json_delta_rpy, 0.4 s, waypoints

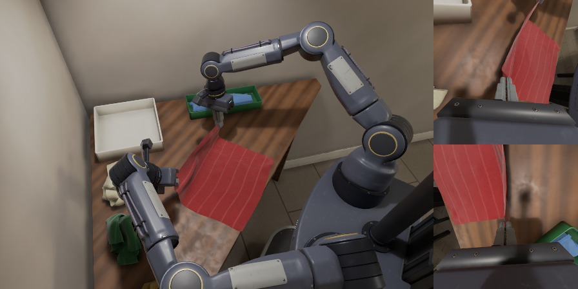R 559 -140 75, -22 10 -97, 97 -5 -23, 2. L 557 143 77, -15 -54 -83, -87 -32 36, 2. Base. Camera 223 521 889, 28 -55 -78, -86 -50 4

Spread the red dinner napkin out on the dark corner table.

{"right": {"position": {"x": -30.3, "y": -1.1, "z": 16.4}, "rotation": {"roll": 3.7, "pitch": -2.5, "yaw": 1.4}, "grip": 0.03}, "left": {"position": {"x": -35.0, "y": 0.3, "z": 18.0}, "rotation": {"roll": -1.7, "pitch": -12.4, "yaw": -10.2}, "grip": 0.03}, "base": {"forward": 0.1, "left": 0.2, "turn_left": 0.0}}
